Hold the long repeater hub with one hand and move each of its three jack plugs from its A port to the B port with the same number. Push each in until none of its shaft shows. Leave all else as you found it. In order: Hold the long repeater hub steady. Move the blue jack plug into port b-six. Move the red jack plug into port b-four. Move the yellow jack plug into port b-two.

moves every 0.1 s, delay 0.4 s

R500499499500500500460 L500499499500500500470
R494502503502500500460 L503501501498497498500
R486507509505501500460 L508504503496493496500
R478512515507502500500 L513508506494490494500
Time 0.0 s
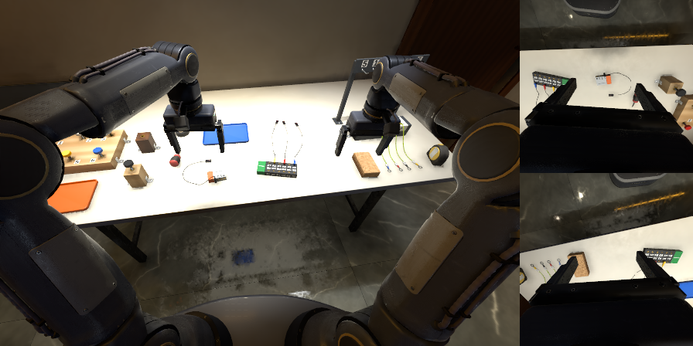C550 R571613364500600500400500496110e568541287 L459605358500600500400500496110e434541283

R471515520509503499460 L519511510492488493500
R468518522510503499460 L523513512491486492500
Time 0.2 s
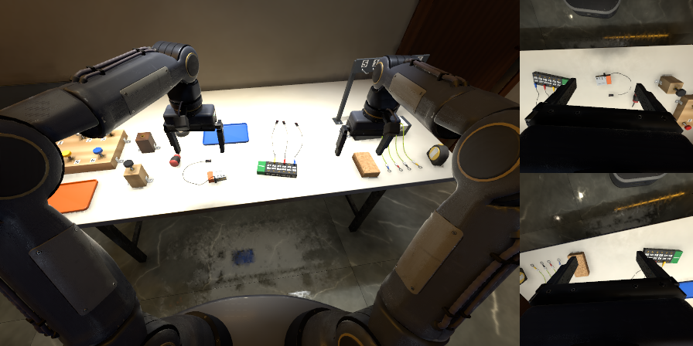C550 R571613364500600500400500496110e568541287 L459605358500600500400500496110e434541283

R468519522510502500460 L524513513491486491500
R470520521510502500461 L523512512491487491500
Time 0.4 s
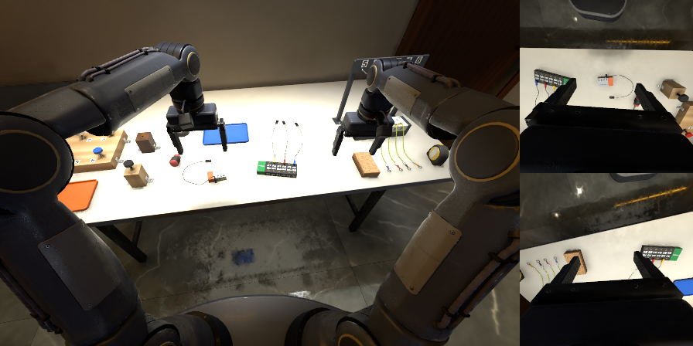C550 R567615367500600504400500497093e567541287 L461607359504600496401503490107e435542286

R470521521510502500500 L523513512491486492500
R471523520510503500500 L523513512492486492500
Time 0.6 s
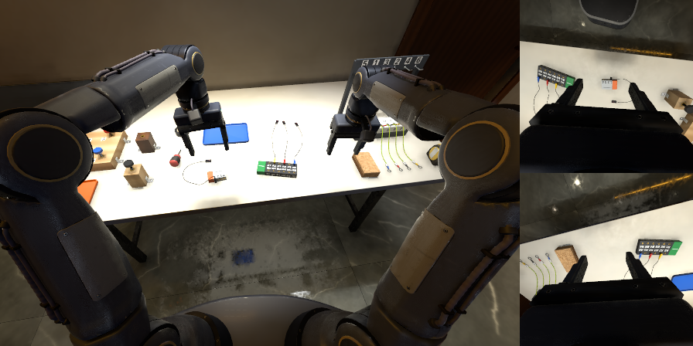C550 R561619372501599511400501500064e565541289 L466609362510599490402508480080e436544291

R472525519510503500500 L523514512492486491500
R473527518510502499500 L522515512491486491500
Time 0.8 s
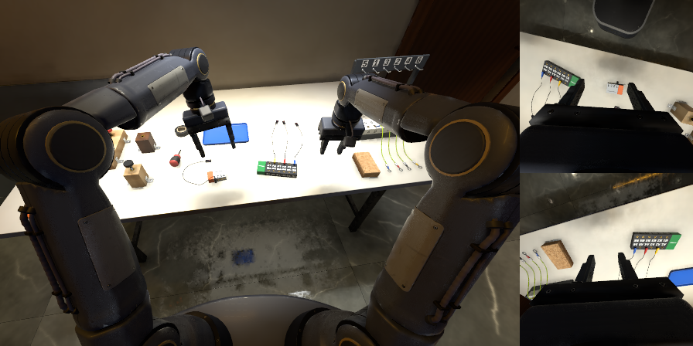C550 R554623376501598518400501501036e562542291 L471612365518597485406513469080e438547296

R476529517510502499500 L522516513491486491500
R480527514510503500500 L522516512491486491500
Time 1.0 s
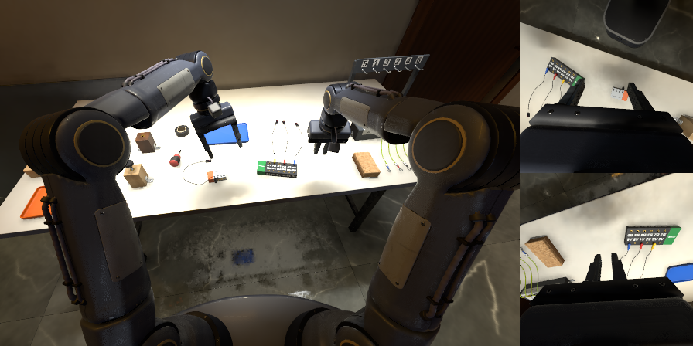C550 R547628381501597525400501503018e559542293 L476615367525595481411515458080e440551302

R486521510510503500500 L521516512491486492500
R491514507509502500500 L521517511492486492500
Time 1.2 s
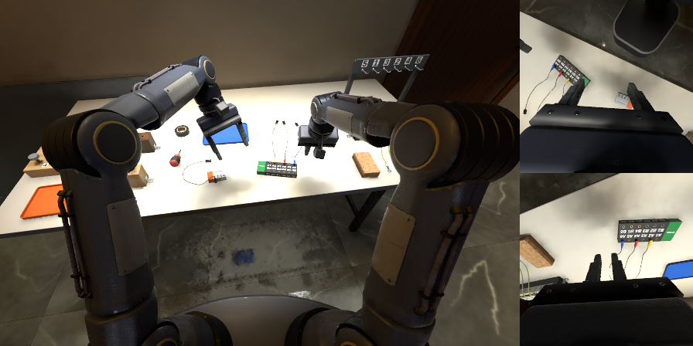C550 R542634385502595532400501505018e555544296 L481618370534592478416518448080e441555306

R494510505508502499500 L521518511492486491500
R497505503505501499500 L518518511491486491500
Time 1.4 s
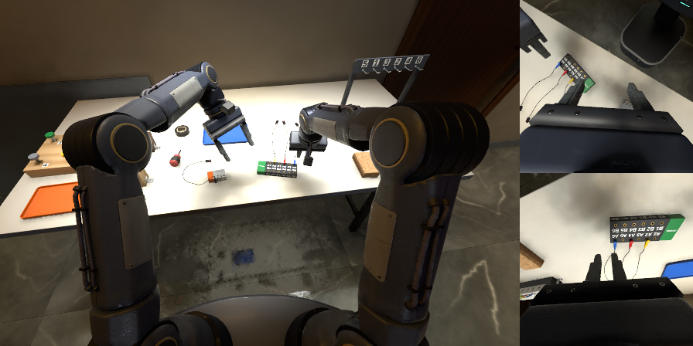C550 R537641389504592538400501507018e550546299 L486622373542587476424520439080e442559311

R499502500502500500500 L518519511491486492500
L518520511491486492500
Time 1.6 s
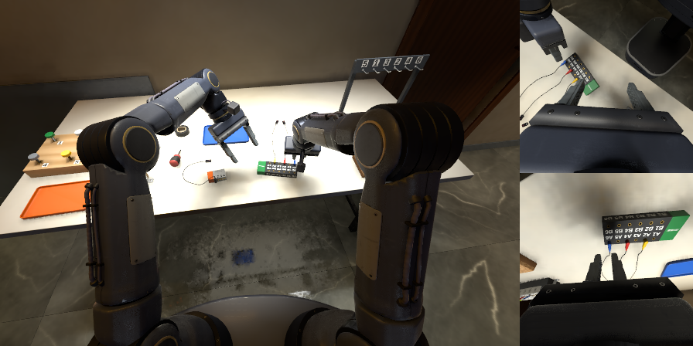C550 R534645391504589545400500509018e545547301 L490625376550583475432519430080e443563314

L517520510492486491500
L516522510491485491500
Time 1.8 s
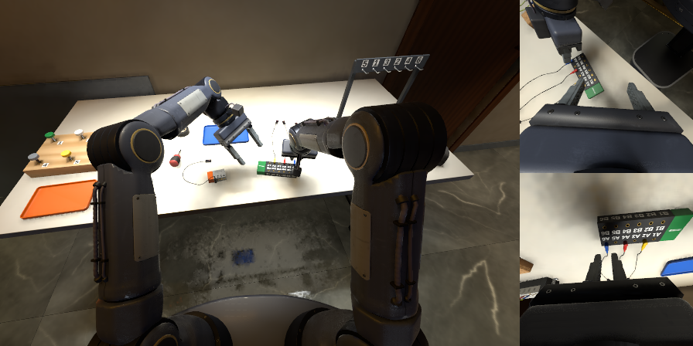C550 R533647392506587549401500511018e541548301 L494629378557578475440519422080e443567317

L515522510491486492500
L513519509492486492500
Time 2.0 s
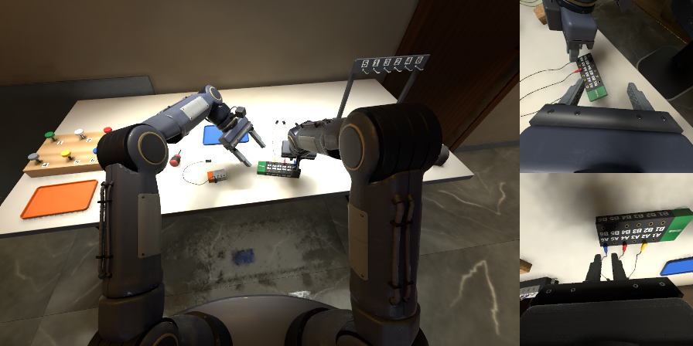C550 R533647392505587550401500511018e541548301 L498634381564573476450516415080e443572320

L510516507492486491500
L507511505492487492500
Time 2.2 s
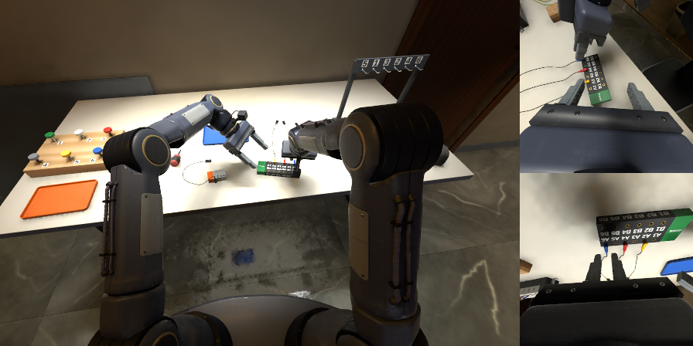C550 R533647392505587550401500510018e541548302 L502639384572566479461513409080e442575322

L505508503493490494500
L504504501496494496500
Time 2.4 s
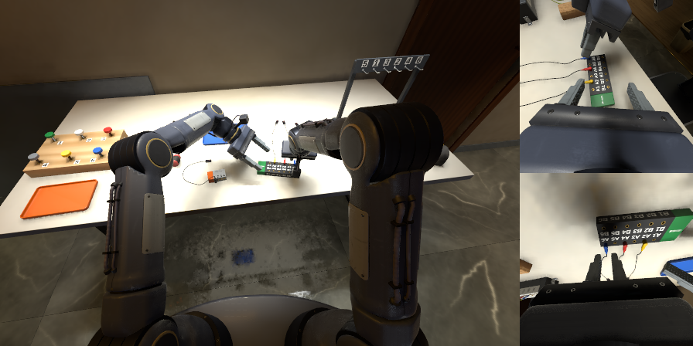C550 R533647392505587550401500510018e541548301 L505643386577561482471509405080e441580325

L502501500499497499500
hold
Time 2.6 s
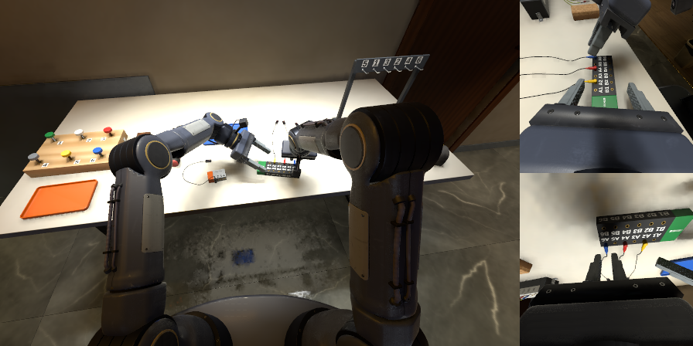C550 R533647392505587550401500510018e541548301 L507647388583555487481504402080e439582326

hold
hold
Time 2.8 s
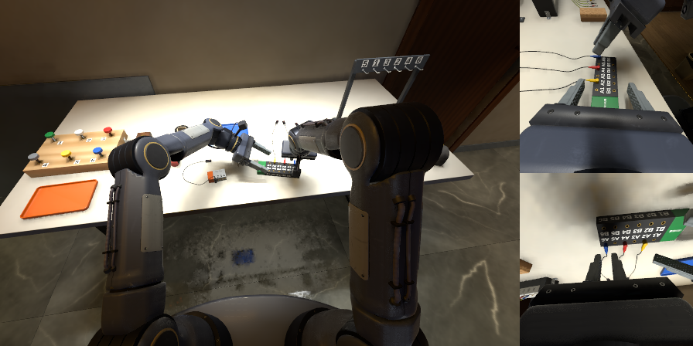C550 R533647392505587550401500510018e541548301 L508648388586551490488500401080e438584326

hold
hold
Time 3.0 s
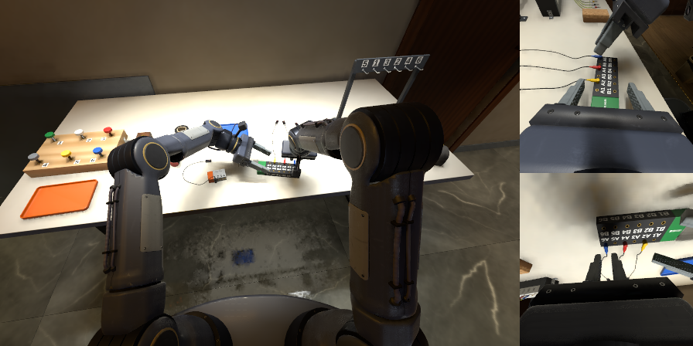C550 R533647392505587550401500510018e541548301 L508649389586550491490500401080e437584326

R500498498 L500498498
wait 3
L502506499
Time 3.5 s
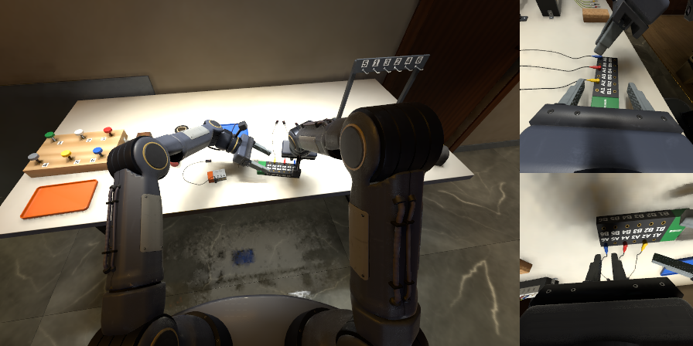C550 R533647392505587550401500510018e541548301 L508648389586550491490500401080e438584326

L505513498
L506515498
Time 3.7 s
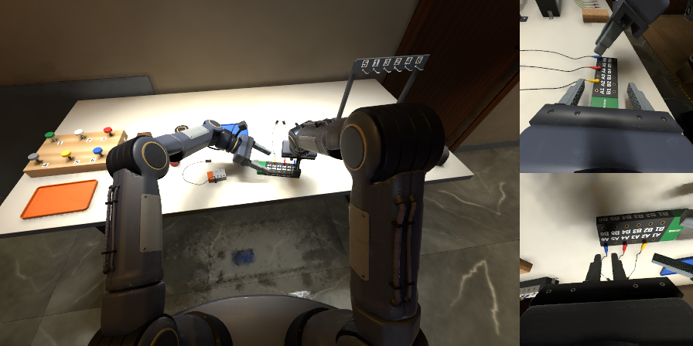C550 R533647392505587550401500510018e541548301 L508648388586550491490500401080e437584326

L506514499
L505512499
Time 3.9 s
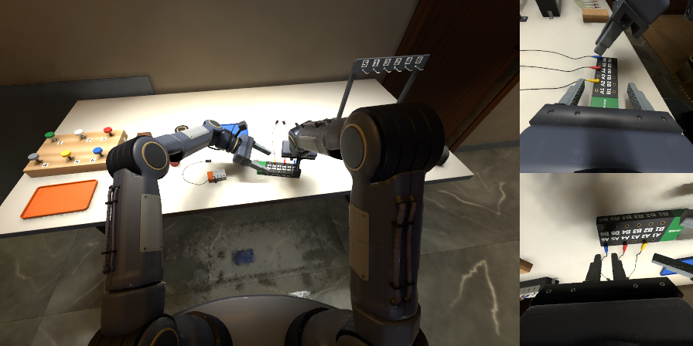C550 R533647392505587550401500510018e541548301 L508648388586550491490500401080e437584326

L503508498
L502504498
